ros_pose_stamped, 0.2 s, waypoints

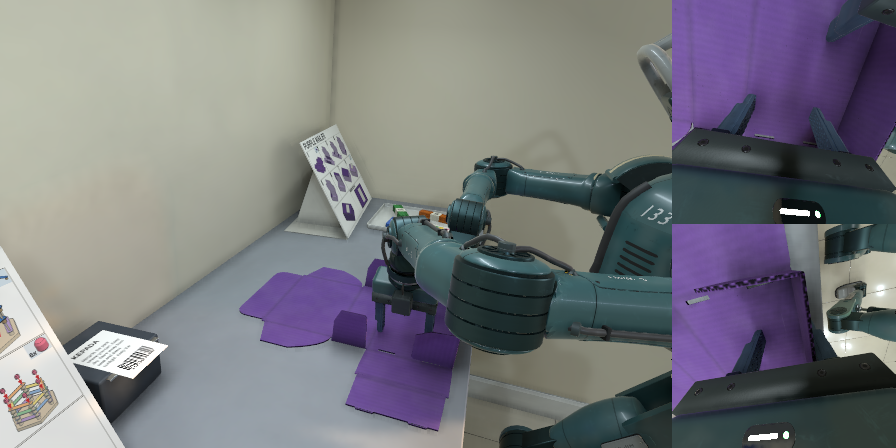R 377 -54 14, 3 0 -100, -100 0 -3, 55. L 447 49 23, -1 -23 -97, -100 1 1, 75. Base. Camera 356 757 480, 29 -89 -35, -94 -33 5
right_pose: {position: {x: 0.3769, y: -0.0540, z: 0.0138}, orientation: {x: -0.706, y: 0.708, z: -0.010, w: 0.009}}
right_gripper: {position: 0.0551}
left_pose: {position: {x: 0.4473, y: 0.0493, z: 0.0231}, orientation: {x: 0.700, y: -0.704, z: 0.080, w: 0.086}}
left_gripper: {position: 0.0754}
base: {forward: 0.0000, left: 0.0000, turn_left: 0.000}

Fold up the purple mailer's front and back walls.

right_pose: {position: {x: 0.3771, y: -0.0540, z: -0.0021}, orientation: {x: -0.706, y: 0.708, z: 0.000, w: -0.002}}
right_gripper: {position: 0.0556}
left_pose: {position: {x: 0.4780, y: 0.0569, z: 0.0373}, orientation: {x: 0.704, y: -0.707, z: 0.047, w: 0.056}}
base: {forward: -0.0003, left: -0.0001, turn_left: 0.000}
